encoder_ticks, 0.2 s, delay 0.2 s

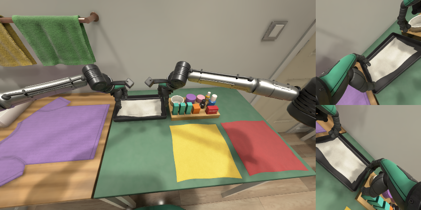R joints 92 40 -91 100 54 -64 59, 579 -79 898, 0 0 -100, 98 18 0, 53, tips 15 13 124, 24 81 126, 6 81 126, -10 40 66, -21 39 60. L joints 91 46 -90 102 54 -62 54, 582 127 895, 0 0 -100, -99 17 0, 53, tips 15 -13 124, 24 -81 125, 6 -81 125, -10 -40 66, -22 -39 60. Torso joints 228. Base. Head -5 36. Camera 150 -8 1282, 71 -7 -70, -9 -100 1
3100,2498,1009,3188,2658,1323,2717,53,15,13,124,24,81,126,6,81,126,-10,40,66,-21,39,60,3081,2575,1027,3205,2667,1343,2666,53,15,-13,124,24,-81,125,6,-81,125,-10,-40,66,-22,-39,60,228,0,0,2048,1991,2458

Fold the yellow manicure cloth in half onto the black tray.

3104,2619,1003,3374,2634,1285,2775,59,15,9,124,24,83,126,6,83,126,-10,40,66,-21,39,59,3092,2606,1011,3361,2626,1273,2780,59,15,-9,124,24,-83,125,6,-84,125,-10,-40,66,-21,-40,59,228,0,0,2048,1991,2457
